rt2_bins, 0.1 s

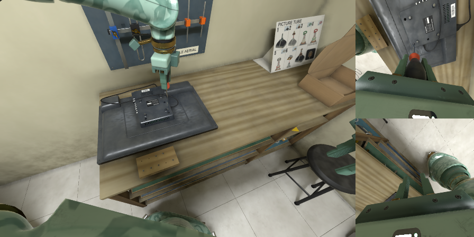R 355 -328 968, -1 1 -100, -100 0 1, 30. L 564 136 961, 2 3 -100, 100 -3 2, 35. Base. Head 11 53. Camera 183 14 1263, 59 12 -80, 20 -98 0

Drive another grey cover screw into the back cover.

0 128 128 128 128 128 128 186 128 128 126 128 128 128 255 128 128 128 128 128
